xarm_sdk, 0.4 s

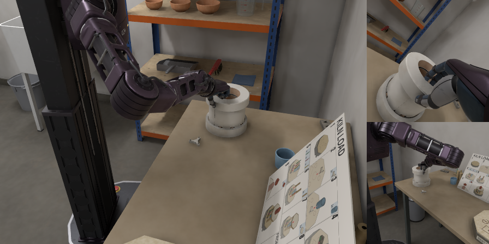R 426 -60 135, 17 25 -95, 54 79 30, 28, tips 15 21 106, 20 62 105, 3 61 105, -8 33 56, -18 33 51. Base. Camera 383 -1045 712, -6 83 -56, 100 6 -2
arm.set_servo_cartesian([425.8, -59.9, 135.5, 162.5, -0.1, 145.7])
arm.set_gripper_position(296)
arm.move_thumb(15.1, 20.7, 105.7)
arm.move_index(20.0, 61.6, 105.0)
arm.move_middle(2.7, 61.2, 105.0)
arm.move_ring(-8.2, 33.4, 55.9)
arm.move_little(-17.7, 32.7, 50.5)
base.move(0.0, 0.0, 0.0)

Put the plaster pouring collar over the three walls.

arm.set_servo_cartesian([425.7, -59.2, 129.6, 162.3, -0.1, 145.7])
arm.set_gripper_position(147)
arm.move_thumb(15.2, 29.8, 103.7)
arm.move_index(20.0, 57.8, 104.0)
arm.move_middle(2.7, 57.3, 104.0)
arm.move_ring(-8.2, 33.4, 56.0)
arm.move_little(-17.5, 32.7, 50.5)
base.move(0.1, 0.0, 0.0)
